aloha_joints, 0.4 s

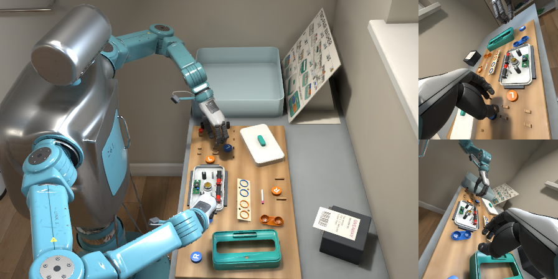R joints 110 74 -117 121 120 -32 -40, 420 -203 131, 0 25 -97, 42 88 23, 19, tips 15 30 124, 24 64 125, 6 64 126. L joints 68 61 -71 129 60 -55 22, 433 156 98, 2 -4 -100, -68 73 -4, 24, tips 15 -27 124, 24 -66 126, 6 -66 125. Torso joints 268. Base. Camera 513 -891 1067, -7 73 -68, 100 5 -5
[1.184, 1.068, -1.242, 2.249, 1.046, -0.952, 0.388, 0.25, 0.015, -0.027, 0.124, 0.024, -0.066, 0.126, 0.006, -0.066, 0.125, 1.919, 1.294, -2.043, 2.105, 2.101, -0.550, -0.703, 0.20, 0.015, 0.030, 0.124, 0.024, 0.064, 0.125, 0.006, 0.064, 0.126, 0.268, 0.000, 0.000, 0.000]

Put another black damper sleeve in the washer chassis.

[1.170, 1.280, -1.178, 2.134, 1.192, -0.890, 0.293, 0.25, 0.015, -0.027, 0.124, 0.024, -0.066, 0.126, 0.006, -0.066, 0.125, 1.919, 1.293, -2.043, 2.105, 2.100, -0.550, -0.702, 0.20, 0.015, 0.030, 0.125, 0.023, 0.064, 0.125, 0.006, 0.064, 0.126, 0.267, 0.000, 0.000, 0.000]
